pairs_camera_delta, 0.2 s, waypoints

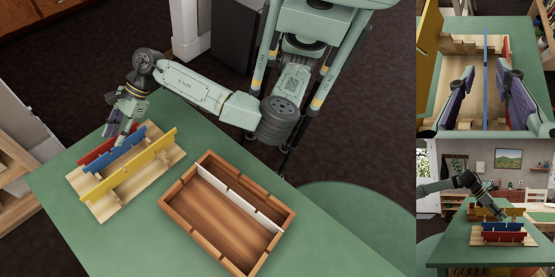R -278 -7 759, -50 80 33, -71 -59 38, 35. Camera 1620, 1 -55 -84

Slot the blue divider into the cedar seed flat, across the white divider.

position x=+0 y=+4 z=+2 rotation rx=+0.1 ry=+0.0 rz=+0.0
